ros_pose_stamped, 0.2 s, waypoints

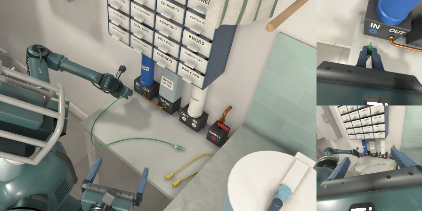R 313 -132 454, 32 94 -7, 95 -32 4, 110. L 350 554 46, 45 46 -76, 70 -71 -1, 13. Base. Camera 316 -580 1149, 11 68 -72, 99 -9 7
right_pose: {position: {x: 0.3129, y: -0.1322, z: 0.4537}, orientation: {x: -0.587, y: -0.437, z: -0.562, w: 0.386}}
right_gripper: {position: 0.1100}
left_pose: {position: {x: 0.3497, y: 0.5538, z: 0.0456}, orientation: {x: -0.869, y: -0.355, z: -0.317, w: 0.137}}
left_gripper: {position: 0.0133}
base: {forward: 0.0000, left: 0.0000, turn_left: 0.000}

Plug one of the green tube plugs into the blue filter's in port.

right_pose: {position: {x: 0.3128, y: -0.1321, z: 0.4536}, orientation: {x: -0.587, y: -0.437, z: -0.562, w: 0.386}}
left_pose: {position: {x: 0.3669, y: 0.5700, z: 0.0455}, orientation: {x: -0.869, y: -0.355, z: -0.317, w: 0.136}}
left_gripper: {position: 0.0003}
base: {forward: 0.0002, left: 0.0004, turn_left: -0.001}
